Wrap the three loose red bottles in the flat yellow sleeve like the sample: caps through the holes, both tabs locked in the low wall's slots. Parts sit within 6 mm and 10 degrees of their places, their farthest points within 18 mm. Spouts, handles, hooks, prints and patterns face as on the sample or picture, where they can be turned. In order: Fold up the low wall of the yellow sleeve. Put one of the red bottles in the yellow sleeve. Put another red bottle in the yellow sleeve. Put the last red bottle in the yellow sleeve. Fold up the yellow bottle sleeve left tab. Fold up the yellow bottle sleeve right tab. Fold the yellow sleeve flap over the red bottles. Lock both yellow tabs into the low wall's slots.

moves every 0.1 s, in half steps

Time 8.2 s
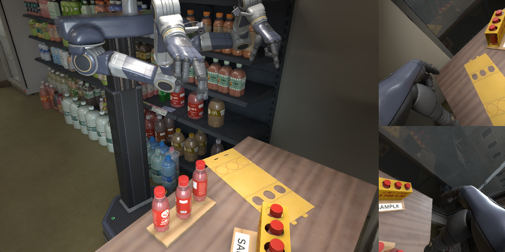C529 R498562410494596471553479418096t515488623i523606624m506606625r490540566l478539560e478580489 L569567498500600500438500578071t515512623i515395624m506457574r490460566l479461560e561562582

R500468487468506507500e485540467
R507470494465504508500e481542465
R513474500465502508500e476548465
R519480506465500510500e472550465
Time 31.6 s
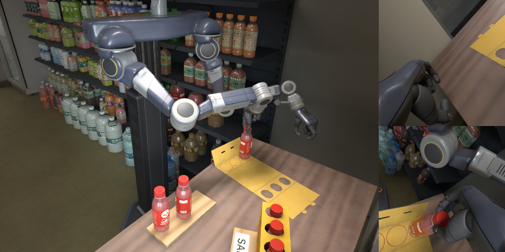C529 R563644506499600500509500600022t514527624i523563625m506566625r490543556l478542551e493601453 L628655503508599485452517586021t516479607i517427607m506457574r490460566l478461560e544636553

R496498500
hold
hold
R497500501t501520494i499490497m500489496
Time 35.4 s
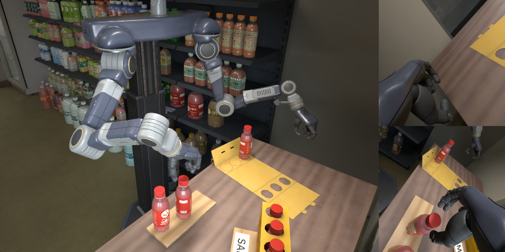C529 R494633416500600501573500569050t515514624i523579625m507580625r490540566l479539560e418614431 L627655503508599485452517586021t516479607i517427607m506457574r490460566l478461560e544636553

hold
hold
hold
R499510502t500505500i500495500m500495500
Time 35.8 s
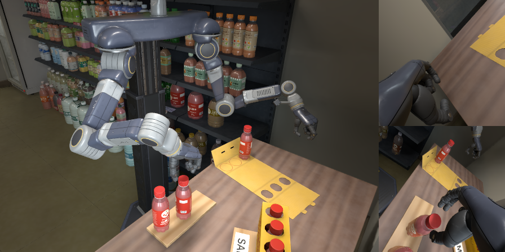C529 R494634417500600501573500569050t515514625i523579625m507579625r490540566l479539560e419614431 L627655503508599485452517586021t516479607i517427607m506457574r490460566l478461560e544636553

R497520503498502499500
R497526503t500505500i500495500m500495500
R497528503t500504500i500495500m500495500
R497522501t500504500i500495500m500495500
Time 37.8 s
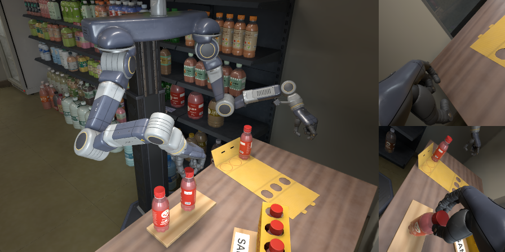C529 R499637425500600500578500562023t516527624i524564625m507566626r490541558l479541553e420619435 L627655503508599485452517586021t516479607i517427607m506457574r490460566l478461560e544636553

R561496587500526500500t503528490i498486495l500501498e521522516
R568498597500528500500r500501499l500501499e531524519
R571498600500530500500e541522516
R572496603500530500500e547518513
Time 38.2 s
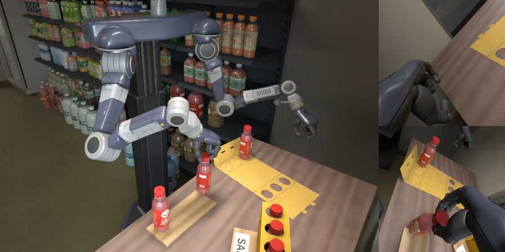C529 R515637446499600500590501544022t516527624i524564625m506565625r490542557l478542551e426624439 L627655503508599485452517586021t516479607i517427607m506457574r490460566l478461560e544636553

R572496603501530498500t502528490r499501499e558512509
R572498601499532497500e566508506
R572498603501532498500
R572496603501530498500
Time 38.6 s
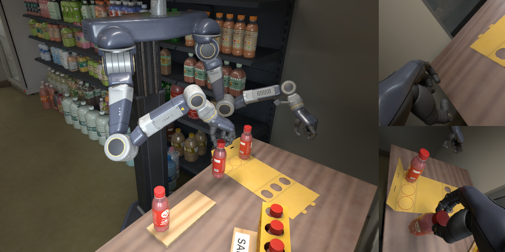C529 R529637466499600500597501525022t516527624i524564625m506565625r490542556l478542551e441625440 L627655503508599485452517586021t516479607i517427607m506457574r490460566l478461560e544636553

R572498601500530500500
R569502595500530500500
R562504586501528498500
R549508571501522498500e572484524
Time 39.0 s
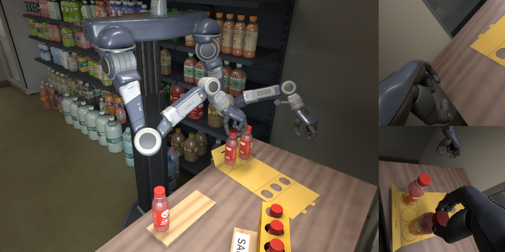C529 R546638489499600500600501502022t516527624i524564625m506565625r490542556l478542551e463623445 L628655503508599485452517586021t516479607i517427607m506457574r490460566l478461560e544636553

R539512555498518499500
R525510536498514499500
R516506523501508498500
R507502510501504498500
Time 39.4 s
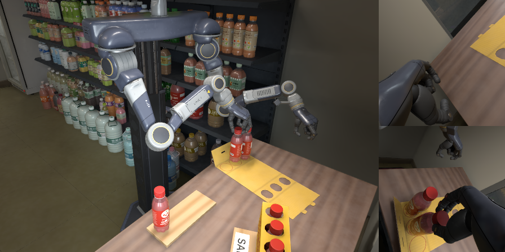C529 R552640497500600500600500493022t516527624i524564625m506565625r490542556l478542551e472621450 L628655503508599485452517586021t516479607i517427607m506457574r490460566l478461560e544636553

hold
hold
hold
hold
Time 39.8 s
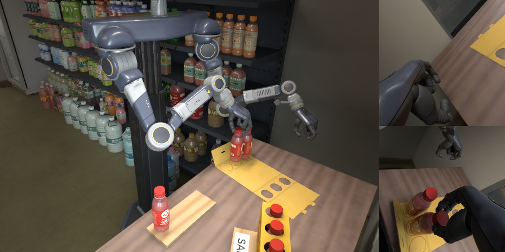C529 R552640497500600500600500493022t516527624i524564625m506565625r490542556l478542551e472621450 L627655503508599485452517586021t516479607i517427607m506457574r490460566l478461560e544636553

hold
hold
R496498498
hold
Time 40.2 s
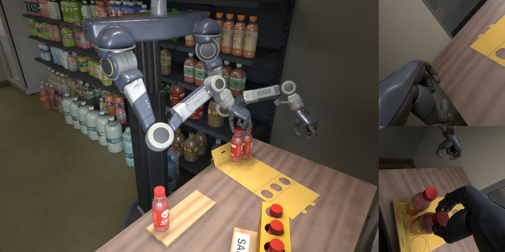C529 R552641496500600500600500493022t516527624i524564625m506565625r490542556l478542551e472621450 L628655503508599485452517586021t516479607i517427607m506457574r490460566l478461560e544636553

hold
hold
R499504502500502500500
R501512503500504500500
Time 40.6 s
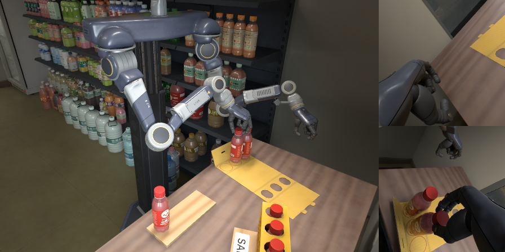C529 R552641497500600500600500492022t516527624i524564625m506565625r490542556l478542551e472621450 L628655503508599485452517586021t516479607i517427607m506457574r490460566l478461560e544636553

R501512503500504500500
R499508502
hold
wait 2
R497500501t500514496i499493498m500493498
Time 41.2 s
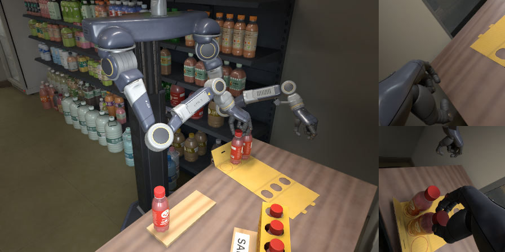C529 R552643497500600500600500490022t516527624i524564625m506565625r490542556l478542551e471622451 L628655503508599485452517586021t516479607i517427607m506457574r490460566l478461560e544636553

R497502501t500501500i500499500m500499500
Rt500499500i500502500m500501500
Rt500498500i500503500m500503500
Rt500498500i500504500m500504500
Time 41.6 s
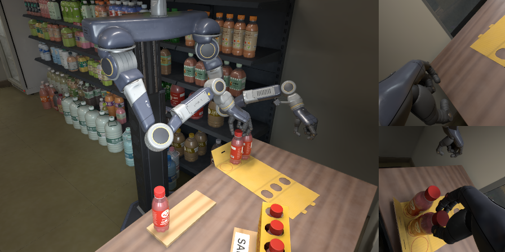C529 R552644497500600500600500491028t516524625i524567625m506568625r490542556l478542551e471622451 L627655503508599485452517586021t516479607i517427607m506457574r490460566l478461560e544636553

R498498499t500493500i500508500m500508500r500499502l500499501
R498480499t500489500i500512500m500511500r501497503l500500503
R493460497500502500500t500492500r500499506l500499503
R476452476500510500500r500499504l501497504
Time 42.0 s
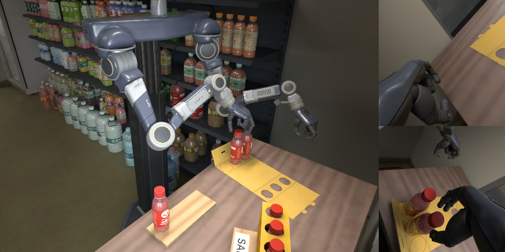C529 R551638496500600500599500489049t515514625i524578625m506579626r490540561l478541554e473621451 L628655503508599485452517586021t516479607i517427607m506457574r490460566l478461560e544636553

R457452450500520500500r500500503l501498504e483496479
R437464425500530500500r500500502l501499503e459508475
R423476410500536500500r500500502e441520480
R416486404500540500500r500500502l500500502e429526487
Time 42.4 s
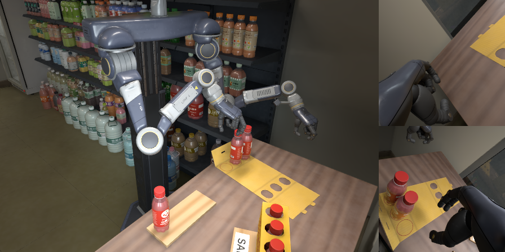C529 R538631479500600501594500466050t516514625i524579625m506580626r490540564l479539558e464623446 L627655503508599485452517586021t516479607i517427607m506457574r490460566l478461560e544636553

R416490404499540502500r500500502e426524493
R416492404499538502500r500500502e426524499
R417494403499540502500e427524506
R417498403499540502500e428522513
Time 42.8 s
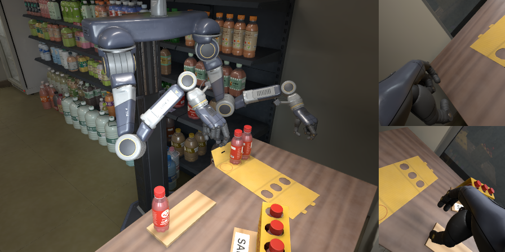C529 R520630457500600501580500439050t516514625i524579625m506580626r490540566l479539559e448628446 L627655503508599485452517586021t516479607i517427607m506457574r490460566l478461560e544636553

R417500403499540502500e430520519
R417500403499540502500e435516523
R417500403499540502500e439514527
R417502403499538502500e447512529
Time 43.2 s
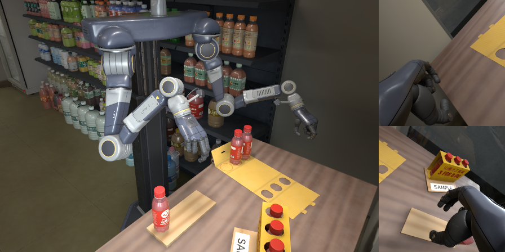C529 R502630436500600501558501418050t516514625i524579625m506580626r490540566l479539559e433632451 L627655503508599485452517586021t516479607i517427607m506457574r490460566l478461560e544636553

R417504403497538501500e455510526
R419506404497540501500
R420508406499540502500
R425510413500536500500
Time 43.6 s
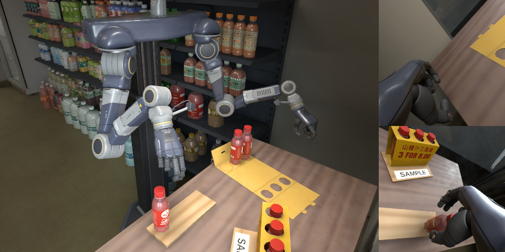C529 R485632414500600501531501405050t516514625i524579625m506580626r490540566l479539559e424634457 L627655503508599485452517586021t516479607i517427607m506457574r490460566l478461560e544636553

R436510424498530499500
R452508445499522502500e485496500
R469506466499516502500e487494494
R485502484
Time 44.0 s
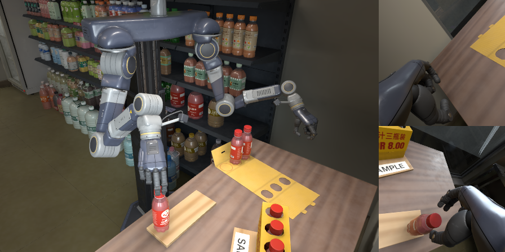C529 R476633403500600501516501401050t516514625i524579625m506580626r490540566l479539559e421634458 L627655503508599485452517586021t516479607i517427607m506457574r490460566l478461560e544636553

R495500498
hold
hold
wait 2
R501500503
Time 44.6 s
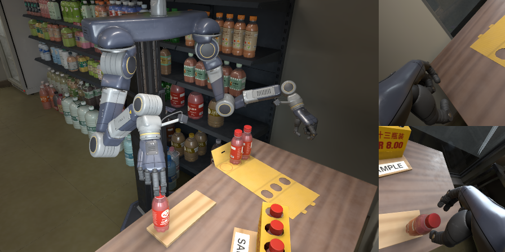C529 R476633403500600500517501401050t516514625i524579625m506580626r490540566l479539559e421634458 L627655503508599485452517586021t516479607i517427607m506457574r490460566l478461560e544636553

hold
hold
hold
R499510502t499505500i500495500m501495500
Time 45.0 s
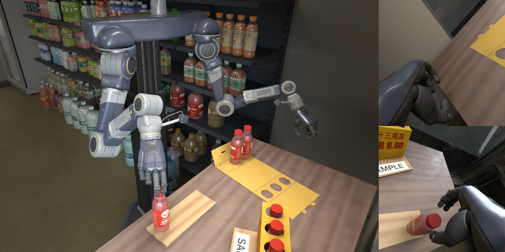C529 R476634404500600500517501401050t516514625i524579625m506580626r490540566l479539559e421634458 L627655503508599485452517586021t516479607i517427607m506457574r490460566l478461560e544636553

R501520503
R499526502498500499500t500505500i500495500m500495500
R499528502t500505500i500495500m500495500
R499522502t500505500i500495500m500495500
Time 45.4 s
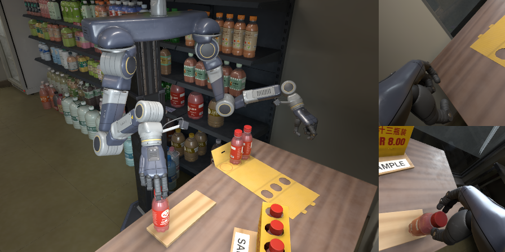C529 R477639404500600500517500401038t515520625i524573625m506573626r490540566l479539559e422637465 L627655503508599485452517586021t516479607i517427607m506457574r490460566l478461560e544636553

R497514501t500505500i500495500m500495500
Rt500505500i500495500m500495500
Rt500505500i500495500m500495500
Rt500505500i500495500m500499500
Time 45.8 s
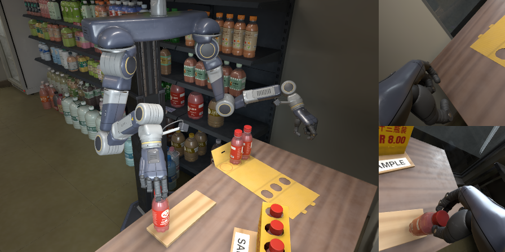C529 R476641404500600500517500401027t515525625i524566626m506568626r490540566l479539559e422637467 L627655503508599485452517586021t516479607i517427607m506457574r490460566l478461560e544636553

Rt500503499i500499499m500498499
R499500502t501513496i499495498m500494497r500500499l500500499
Rt502523493i498490497m499488496r500500497l501500497
Rt503529490i498486496m499485494
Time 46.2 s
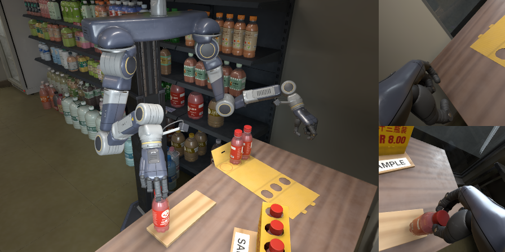C529 R477641404500600500517500401024t515527624i524565625m506567625r490540564l479539557e422637467 L627655503508599485452517586021t516479607i517427607m506457574r490460566l478461560e544636553

Rr500500497l501501497
Ri498486496r500500497
R499496502t502524492i498488497m500487495l500500498
R499484502t501519494i498491497m500489496r500500497l500500498
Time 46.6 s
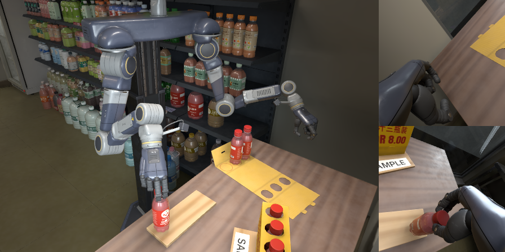C529 R477641404500600500517500401022t515528624i524564625m506567625r490540561l479539555e422637467 L627655503508599485452517586021t516479607i517427607m506457574r490460566l478461560e544636553

R502474505501496498500i498491497l500501498
R512478521500480500500t502522493i498490497m499488496r500501497l500501498
R524486535500462500500t502525491i498488496m499487495l500501498
R533492548500448500500t502527490i498487496m500486494e494504513
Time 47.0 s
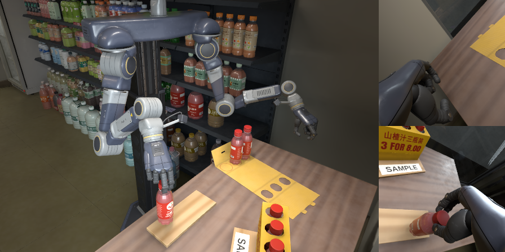C529 R480637408500600500531500405022t515528624i524565625m506567625r490541558l479541552e422637465 L627655503508599485452517586021t516479607i517427607m506457574r490460566l478461560e544636553

R540496556500440500500r500501499l500501499e493504515
R543498559500438500500e495502511
R545498560501436498500r499501499e495500502
R544498562501436498500e493498490
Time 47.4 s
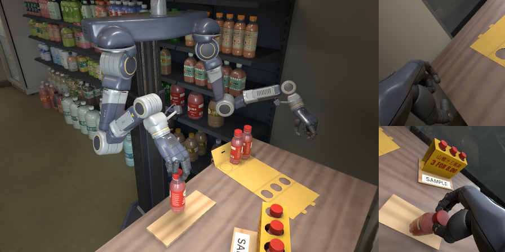C529 R491637422500600500575500434022t515528624i524565625m507567625r490542556l478542551e421637468 L627655503508599485452517586021t516479607i517427607m506457574r490460566l478461560e544636553

R545498560500436500500
R543498559500436500500r500502499
R543498559501436498500
R544498562501436498500
